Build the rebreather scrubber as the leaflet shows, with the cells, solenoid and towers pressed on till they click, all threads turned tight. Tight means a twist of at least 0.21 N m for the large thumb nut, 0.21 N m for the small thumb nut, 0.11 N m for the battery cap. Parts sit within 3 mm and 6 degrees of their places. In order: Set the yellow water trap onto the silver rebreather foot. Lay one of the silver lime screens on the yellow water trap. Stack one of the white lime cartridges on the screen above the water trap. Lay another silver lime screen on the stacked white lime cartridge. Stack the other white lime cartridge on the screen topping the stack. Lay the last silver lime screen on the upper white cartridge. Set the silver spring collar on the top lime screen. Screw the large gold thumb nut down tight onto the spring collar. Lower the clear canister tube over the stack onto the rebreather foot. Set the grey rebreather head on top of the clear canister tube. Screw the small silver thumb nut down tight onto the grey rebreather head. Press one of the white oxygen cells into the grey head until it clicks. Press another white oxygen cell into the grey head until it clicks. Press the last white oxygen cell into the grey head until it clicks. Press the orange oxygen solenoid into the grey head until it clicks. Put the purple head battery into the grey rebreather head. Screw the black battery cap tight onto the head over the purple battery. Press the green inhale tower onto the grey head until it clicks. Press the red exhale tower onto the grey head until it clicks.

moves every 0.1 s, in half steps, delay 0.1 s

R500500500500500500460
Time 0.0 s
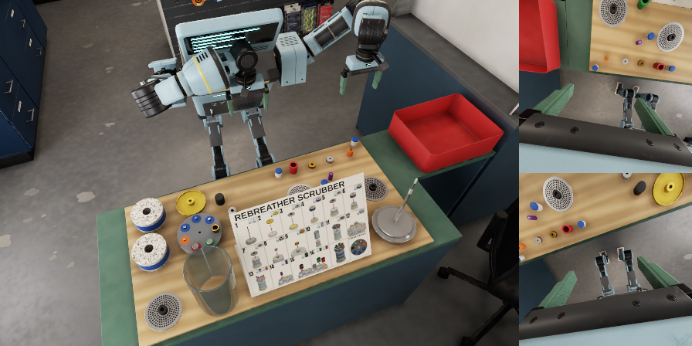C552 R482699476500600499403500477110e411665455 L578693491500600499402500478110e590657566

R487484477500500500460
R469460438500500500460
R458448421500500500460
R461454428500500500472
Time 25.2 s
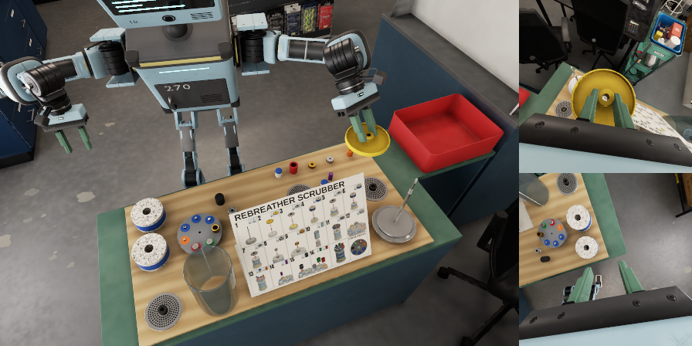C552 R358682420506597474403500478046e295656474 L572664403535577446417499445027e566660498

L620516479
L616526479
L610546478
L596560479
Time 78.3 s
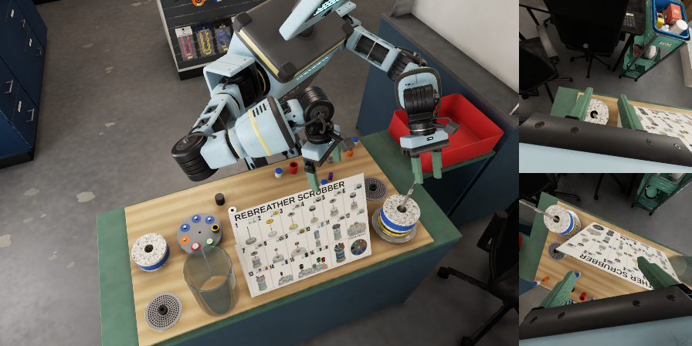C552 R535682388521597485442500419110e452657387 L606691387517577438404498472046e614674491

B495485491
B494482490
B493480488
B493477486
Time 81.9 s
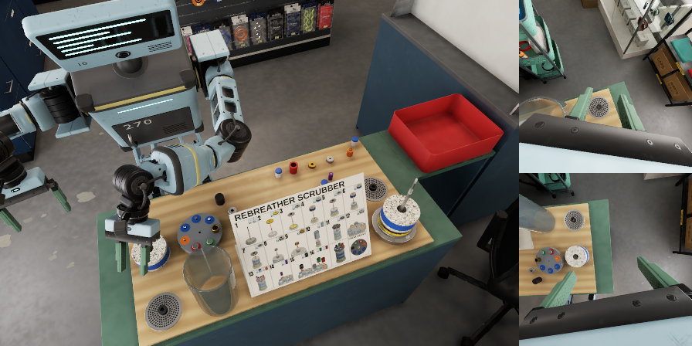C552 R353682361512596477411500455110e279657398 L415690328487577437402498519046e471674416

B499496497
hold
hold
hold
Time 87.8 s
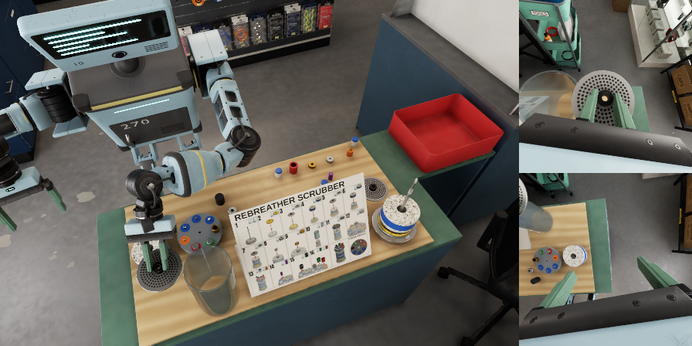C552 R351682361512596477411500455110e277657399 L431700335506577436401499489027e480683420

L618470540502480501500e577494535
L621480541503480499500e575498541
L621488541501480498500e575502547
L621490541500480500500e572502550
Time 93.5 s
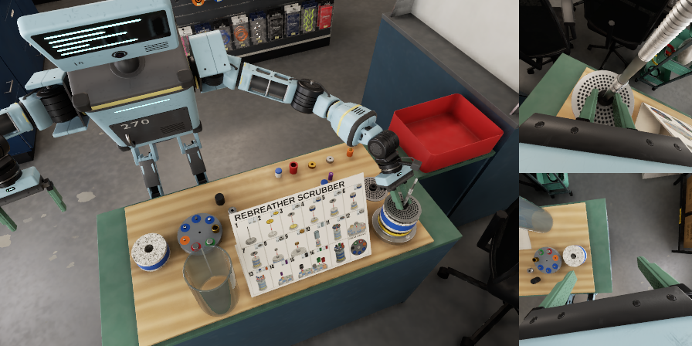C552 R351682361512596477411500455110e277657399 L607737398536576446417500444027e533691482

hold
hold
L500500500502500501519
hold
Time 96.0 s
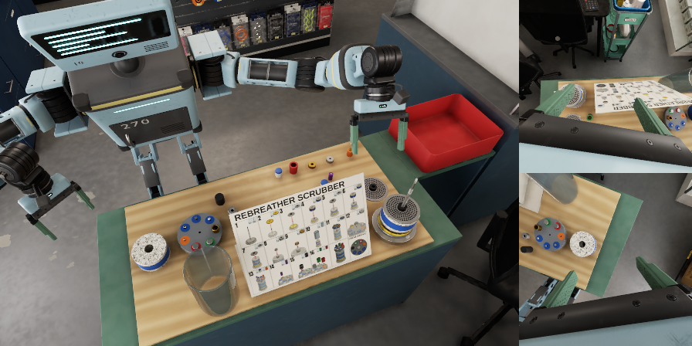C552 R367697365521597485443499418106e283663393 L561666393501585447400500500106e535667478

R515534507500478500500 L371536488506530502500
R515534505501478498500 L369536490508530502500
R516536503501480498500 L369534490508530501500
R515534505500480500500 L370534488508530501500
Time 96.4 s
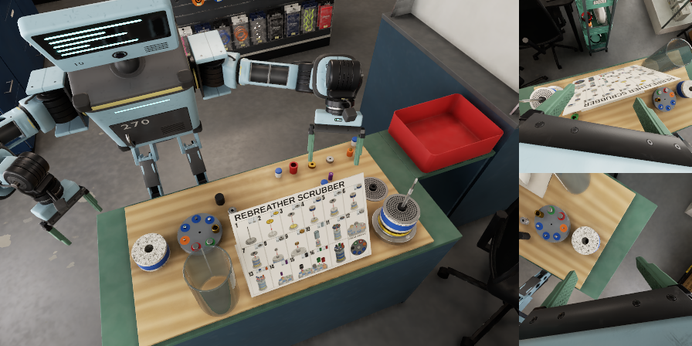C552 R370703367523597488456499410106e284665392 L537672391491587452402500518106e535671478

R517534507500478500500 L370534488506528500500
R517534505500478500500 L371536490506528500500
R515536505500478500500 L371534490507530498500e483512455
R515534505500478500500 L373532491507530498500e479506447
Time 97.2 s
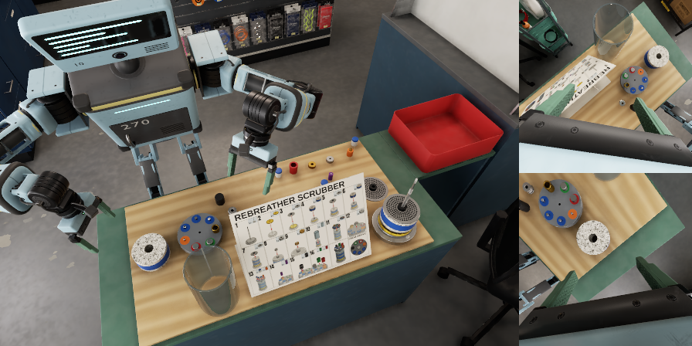C552 R377720369525597497490499401106e289673389 L477687386477592470420500560106e525678454

R515536505500480500500e515510492 L375532491505526497500
R515536505500480500500e515508492 L377534490506526496500
R515536507500480500500 L380540489504526495500
R513536506500480500500 L383554490503524497500
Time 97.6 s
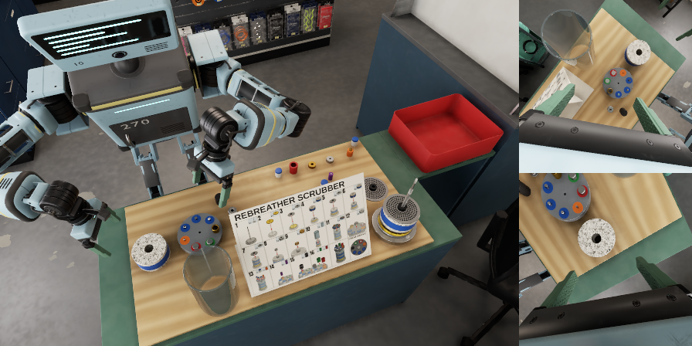C552 R380728370525597501505499400106e292675387 L450695384475594479434499575106e511681439

R513536504500482500500 L392564491503524497500
R513538504500484500500 L400578491503524497500
R511536504500484500500 L410588492501522496500
R511536506500484500500 L423598492501520496500
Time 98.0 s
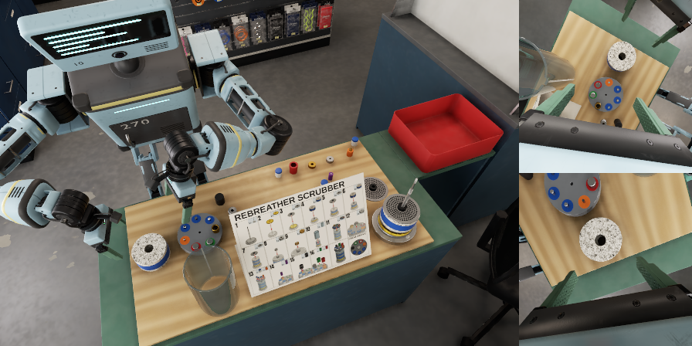C552 R383735371524597504517499402106e294679386 L429708382474595485447499585106e500686431

R511536506498484499500 L431606493501520496500e449540484
R510538503498486499500 L439612493501518496500
R508536502500488500500 L450612492501516496500
R506530502 L464598495501514498500
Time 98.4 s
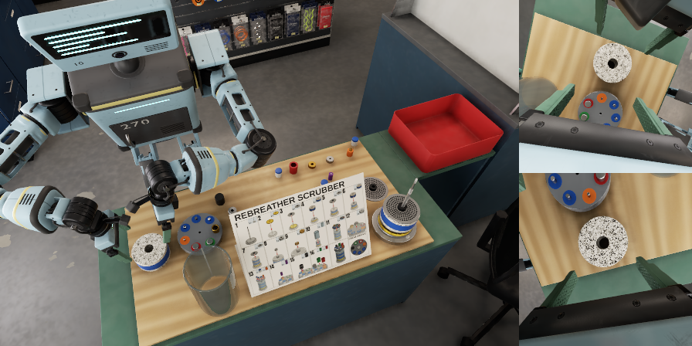C552 R385743372524597506529499404106e297682385 L413731380475596490460499592106e488696427

R504522501500498500500 L478574497501510498500
R504514501 L488546498
R502508501 L494524498
R500504500 L499510497
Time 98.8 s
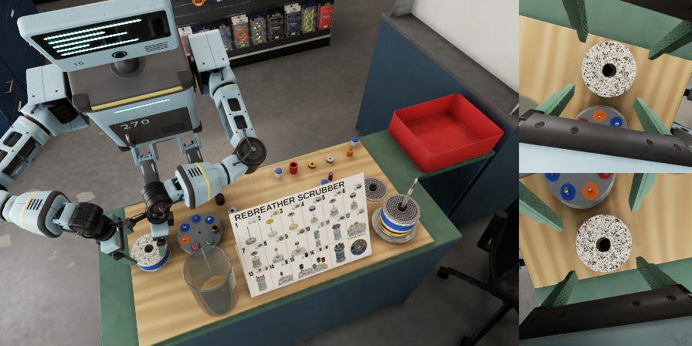C552 R386749372523597507532499405106e299685385 L407748379476597493467499595106e482703427

L500504500
hold
hold
hold
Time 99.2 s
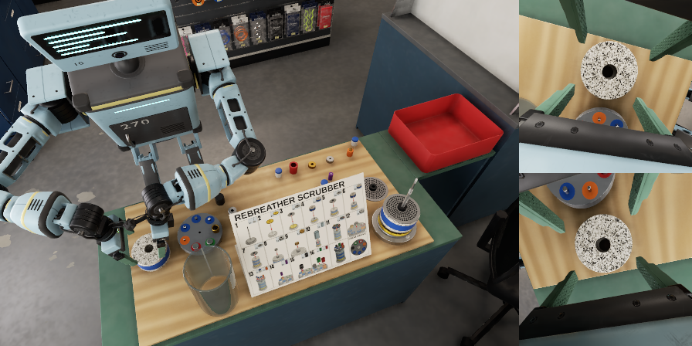C552 R386749372523597507532499405106e299685385 L407749379476597493467499594106e482704427

R501520498 L500522500
R499542496e506512500 L500544500
R499556496 L499556502
R501556498 L500556500
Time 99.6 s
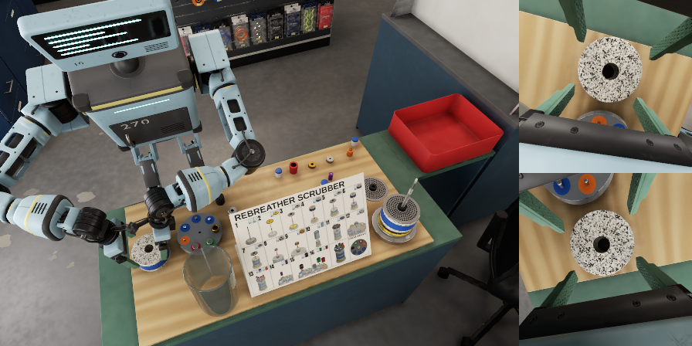C552 R386755372523597507532499405106e299687385 L407755379477597493467499594106e481706428

R500552500 L500550500
R500538500 L500540500
R500522500 L500524500
R500512500 L500512500
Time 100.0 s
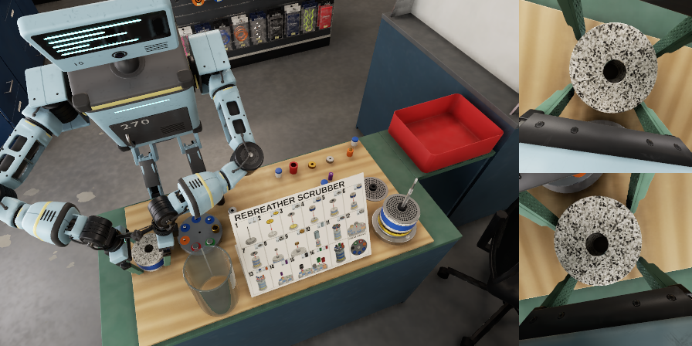C552 R386766372523597507532499405106e301692386 L407766379476597493467499594106e480711431

hold
hold
hold
R500500500500498500496 L500500500498500499496
hold
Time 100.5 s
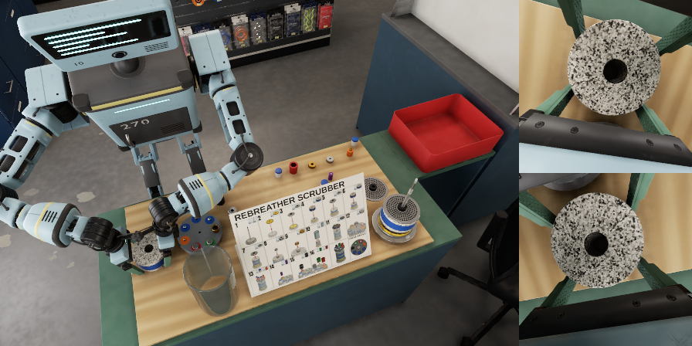C552 R386766372523597507532499405106e301692386 L407766379477597493467499594106e480711431

R500500500500500500496 L500500500500500500496
hold
R500500500500500500496 L500500500500500500496
hold
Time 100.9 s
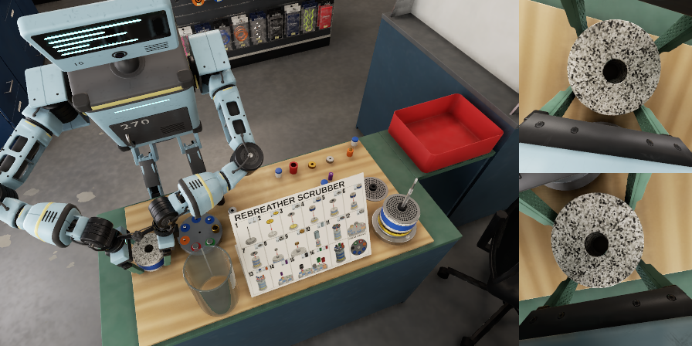C552 R386766372523597507533499406094e301692386 L407766379477597492467499594094e480711431

R500500500500500500496 L500500500500500500496
hold
R500500500500500500496 L500500500500500500496
hold
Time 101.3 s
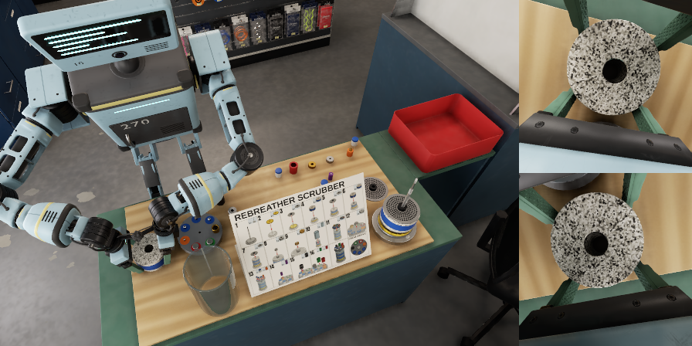C552 R386766372523597507533499406090e301692386 L407766379477597493467499594091e480711431

hold
R504500501500500500496 L498500499499500502496
hold
R504500501500500500506 L498500499500500500506
hold
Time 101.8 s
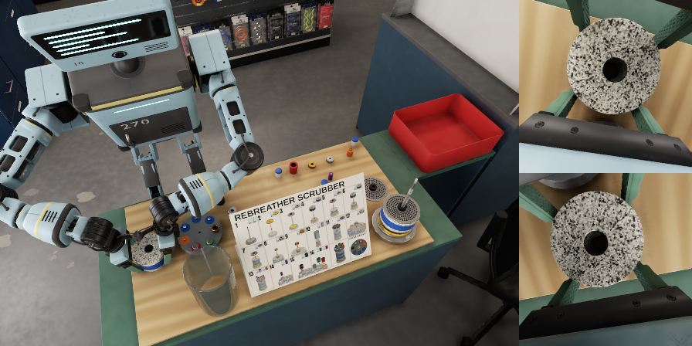C552 R386766371523597507533499405089e301692386 L408766379477597492467499594089e480711431

L496500499500500500506
R504486501 L496484499
R504460501 L496460499499500502500e507478490
R508430501499500497506 L497430497499500504506
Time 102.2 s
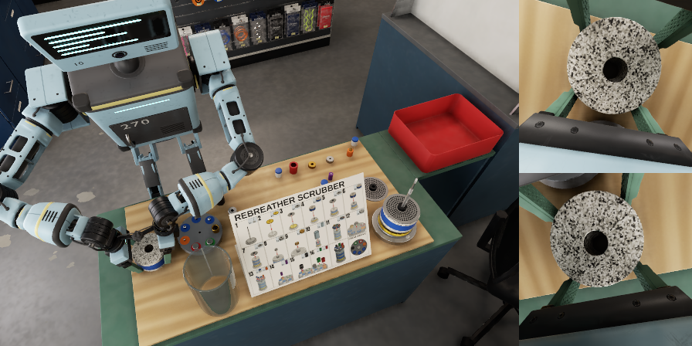C552 R386764371522597507532499405089e301691385 L408764379478597493467499594089e481709430

R513408500e497458491 L499408496
R520396496e504452487 L505396491
R530396493501498496500e513456485 L512394487499500502506
R539400489501498496506e526460483 L521398481
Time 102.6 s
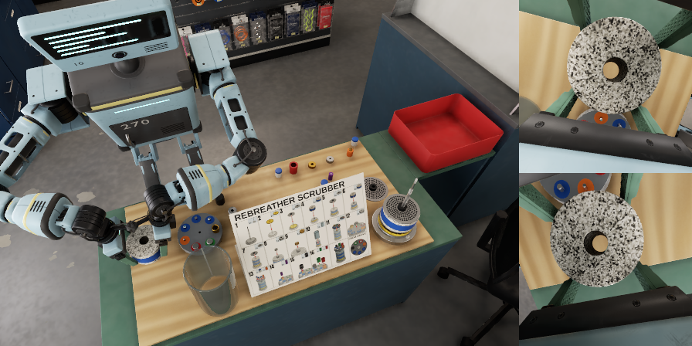C552 R388745370522597506532499405088e302682383 L410745378478597492467500594088e484700426

R547400485e538460481 L528398478
R554404482e547460479 L538404474
R561410480e555462480 L543408472
R567414475e560462482 L548412469
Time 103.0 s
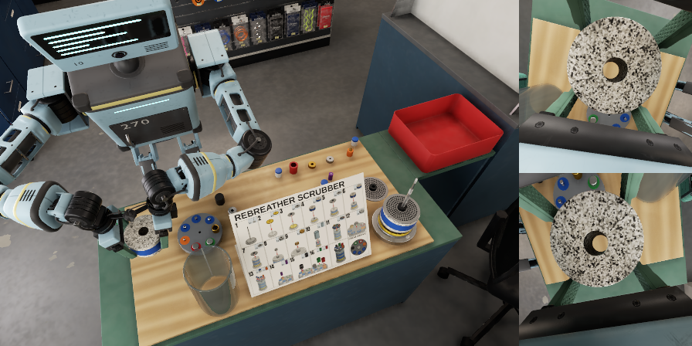C552 R396725366522597507532499405088e311673379 L418725374478597493467500594088e488689424

R572418473 L553416465
R574424471 L556422463
R577426470 L558424462
R579428469 L561428461
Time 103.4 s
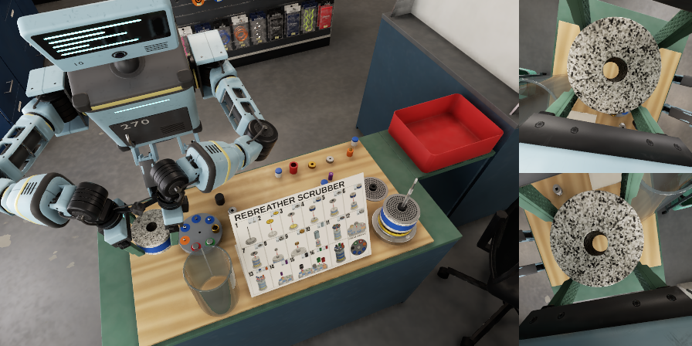C552 R410708359522597507532500405088e327665376 L432708367478597493468500595088e492679424

R581430469 L563430461
R583428470 L563430461
R584428468499500496506 L563428459
R578434472 L558434462
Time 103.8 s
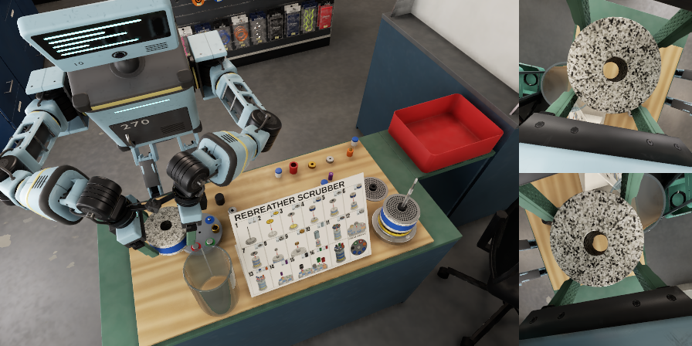C552 R425694351521597508532500405088e348657378 L447693359477597493468500595088e493669424

R569442476 L548442467499498504500
R556454482 L536454474
R544464489 L523464480
R531478495 L511476487499498504506
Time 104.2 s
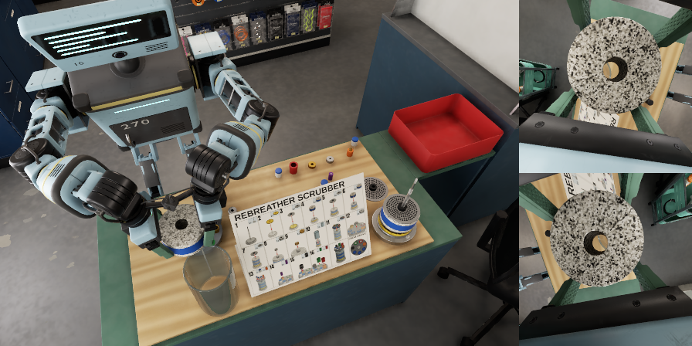C552 R436684346521597508532501405088e363651383 L458684353477597493468500595088e492662424

R521488500 L499486491
hold
hold
hold
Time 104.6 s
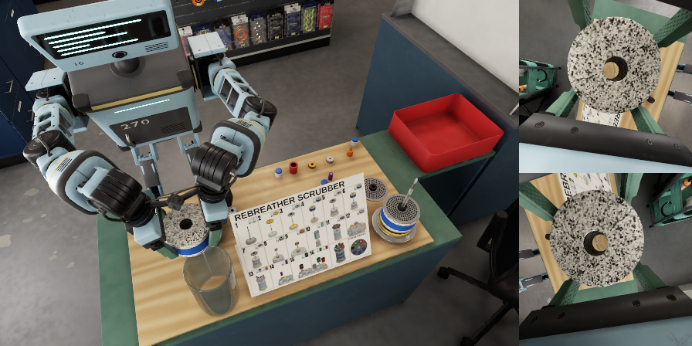C552 R439681344521597507532500405088e369649386 L461681352477597492468500595088e491660423

R510496507
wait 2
R510496507499498496500 B500501500
B501503501
B501505502
B501508502
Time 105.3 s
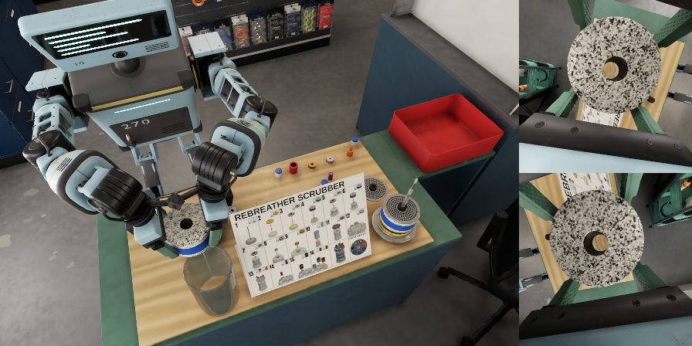C552 R440681344521597507532500405088e369649386 L462681352477597492468500595088e491660423

B502511503
B503514504
B503516505
R513498506 B504519506
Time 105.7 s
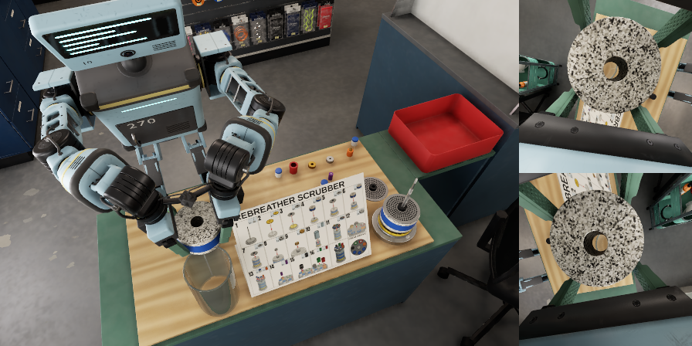C552 R446681345521597508533500406088e375649386 L469681353477597492467500594088e496660425

B504521506
B504524507
B505526508
B506527508
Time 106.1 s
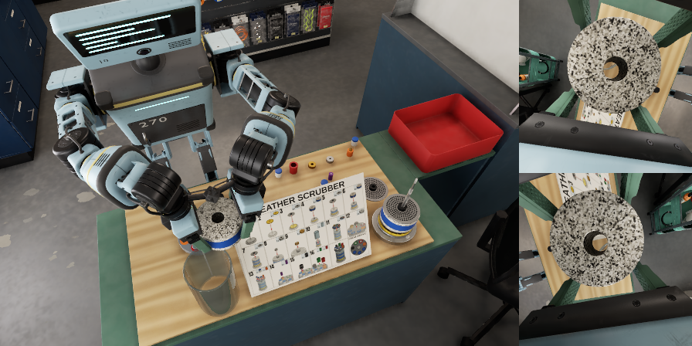C552 R461681348521597508535500406088e390649387 L483681357478597491465500594088e510660429

L491498497 B506529508
B506532509
B506534510
B506535511
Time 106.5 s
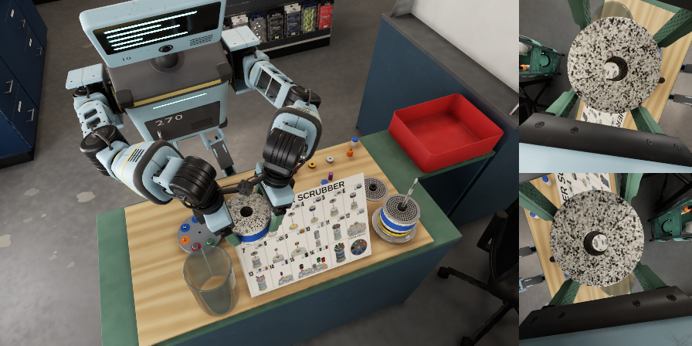C552 R479681352521597509538500407088e407649389 L501681361478597491462500593088e526660435

B506535511
B507537511
B507538511
B507539511
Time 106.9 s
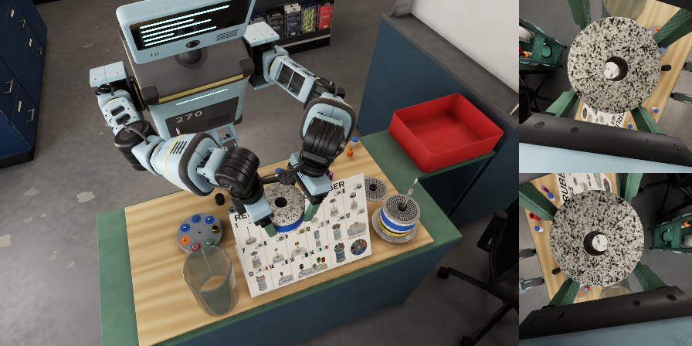C552 R500681357521597509541500409088e427649392 L522681367478597490459500591088e544660442

B507539512
B508539512
B508539511
B507539511
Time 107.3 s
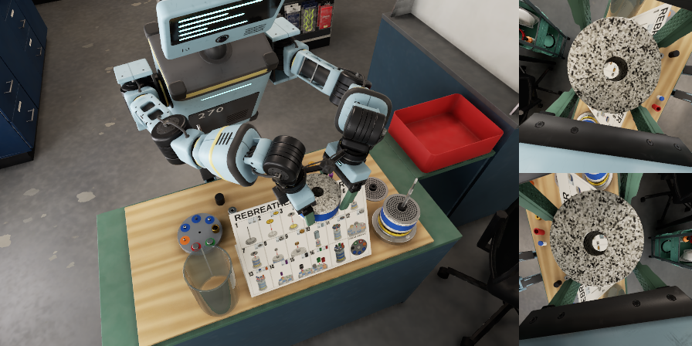C552 R523681364520597510544500410088e448649396 L544681374478597489456500590088e564660450

B507539512
B507539512
B507538511
B507537511
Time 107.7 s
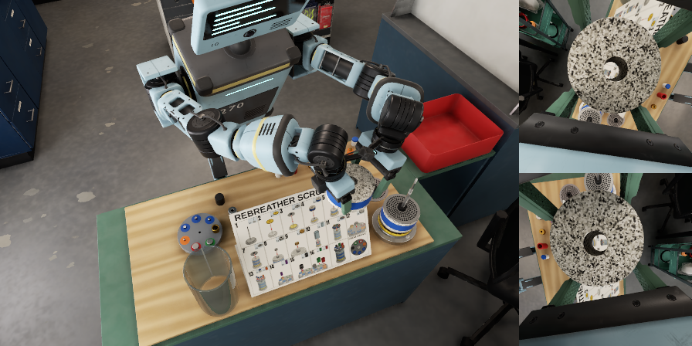C552 R545681371520597511547500412088e468649400 L565681383479597488453500588088e582660458

B507536511
B507535510
B506533510
B506532510
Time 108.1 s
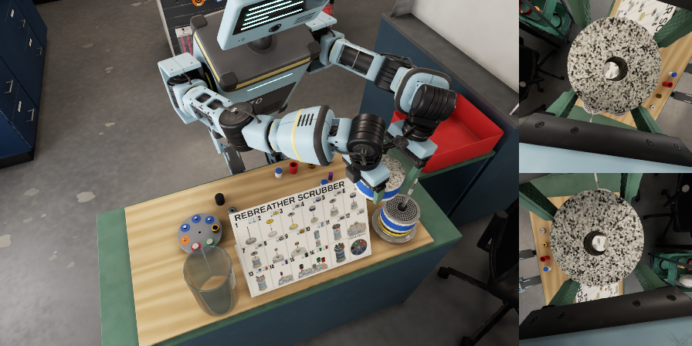C552 R564681378519597511550500413088e487649405 L584681390479597488450500586088e599660466

B506530509
B505528508
B505526507
B505524507
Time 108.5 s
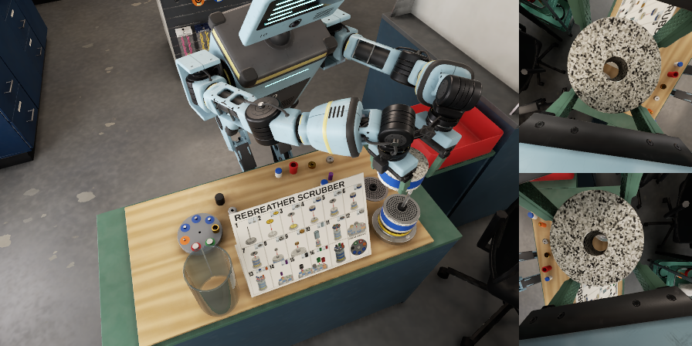C552 R578681384519597512552500415088e498649408 L598681396479597487448500585088e609660472

B504522507
B503519506
B503516505
B503514504
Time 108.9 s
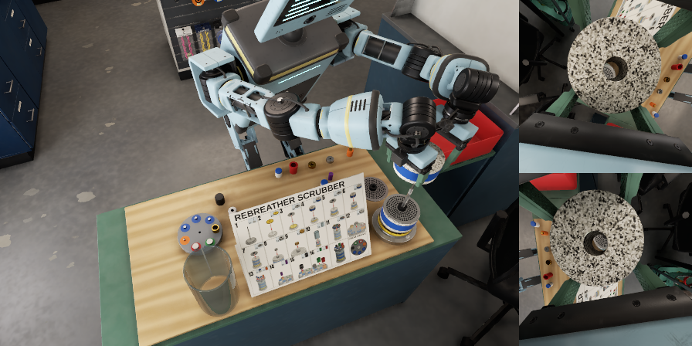C552 R590681389519597512554500416088e512649413 L610681402480597487446500584088e621660479

B502512503
B502509502
B501506502
hold
